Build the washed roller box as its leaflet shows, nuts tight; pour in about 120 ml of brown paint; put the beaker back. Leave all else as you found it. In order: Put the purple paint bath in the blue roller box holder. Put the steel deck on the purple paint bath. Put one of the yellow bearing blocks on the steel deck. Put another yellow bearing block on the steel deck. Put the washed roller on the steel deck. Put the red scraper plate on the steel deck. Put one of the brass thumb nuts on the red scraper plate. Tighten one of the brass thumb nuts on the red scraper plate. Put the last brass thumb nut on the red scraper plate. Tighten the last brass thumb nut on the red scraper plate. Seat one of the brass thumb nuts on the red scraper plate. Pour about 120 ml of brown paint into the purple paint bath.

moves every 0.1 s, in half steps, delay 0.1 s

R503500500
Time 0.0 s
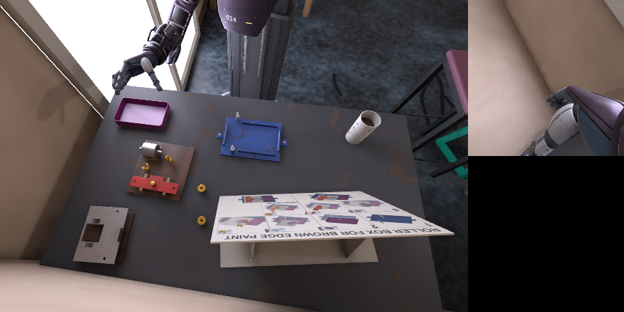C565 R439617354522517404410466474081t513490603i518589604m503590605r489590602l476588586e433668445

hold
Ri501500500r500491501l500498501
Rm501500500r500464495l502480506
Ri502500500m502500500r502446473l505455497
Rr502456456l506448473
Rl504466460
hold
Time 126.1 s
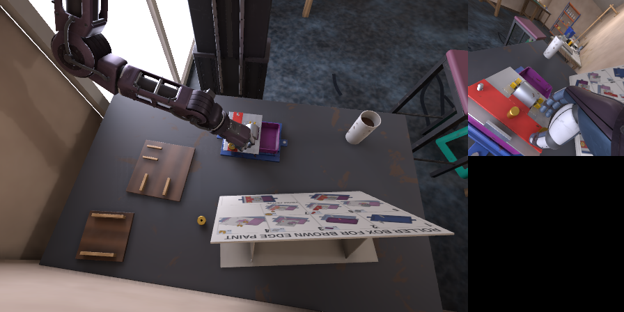C565 R503658335500600500599500485036t514511605i520559605m506560605r492534556l482533550e421588353

R511500491t498509499
Rt496510499
Rt495509499
Rt494507499
Rt493507499
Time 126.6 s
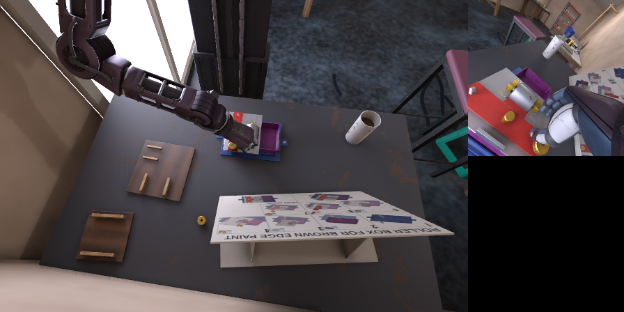C565 R505658335500600500599500485029t517518605i520559605m506560605r492534556l482533550e423589352

Rt492505499
R502498493t492504499
R503498485t492502499
R504500476t492500499
R497500471t492497500
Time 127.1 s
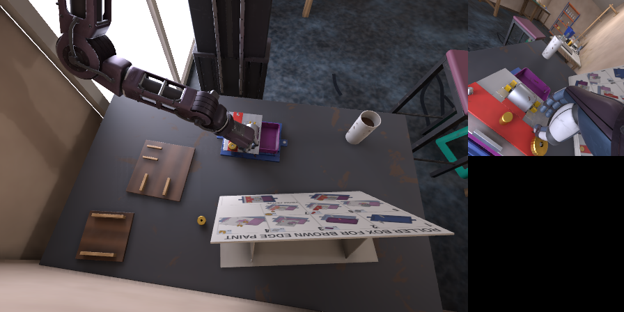C565 R505657334500600500599500485021t514526603i520559605m506560605r492534556l482533550e423588352

R487502474t493494500
R479502481t495492501e488484482
R477502493t498491501
R476502502t501491502
R479500512t503493501
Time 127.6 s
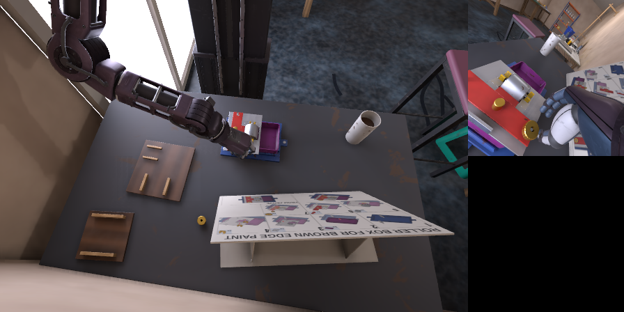C565 R502658329500600500599500485027t506520603i520559605m506560605r492534556l482533550e422586348

R485500517t505496501
R495500522t505500501
R505500522t504503500
R512500521t503504500
R520500515t502505500
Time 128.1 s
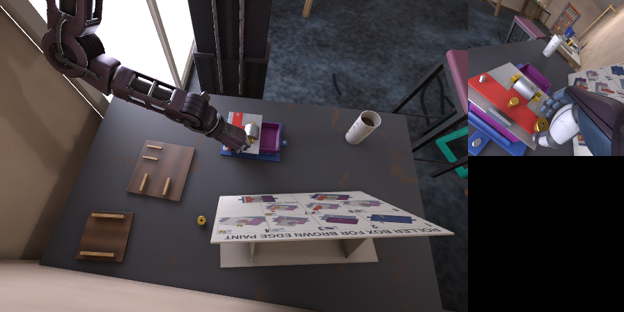C565 R499658334500600500599500485032t511515605i520559605m506560605r492534556l482533550e419586351

R528500509t502506499
R529500497
R527500489t501508499
R519500479t498509499
R510498474t496509499
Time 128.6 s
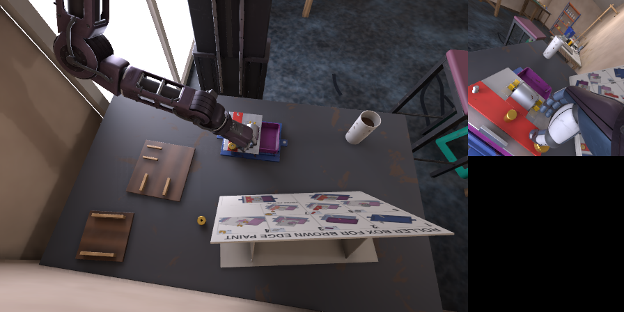C565 R505658335500600500599500485030t518517605i520559605m506560605r492534556l482533550e422588352

R500498472t493507499
R490500472t491504499
R482502478t491499500
R476502489t492494501
R473502498t494491501
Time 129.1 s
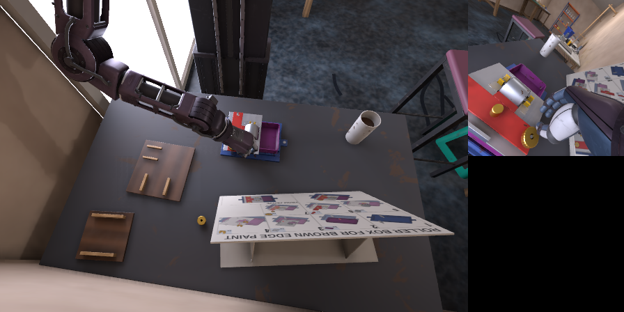C565 R504657330500600500599500485017t513530602i520559605m506560605r492534556l482533550e423586349

R473502511t497488502
R479504519t500486502
R487504526t503487502
R501502527t506491502
R512500521t506496501
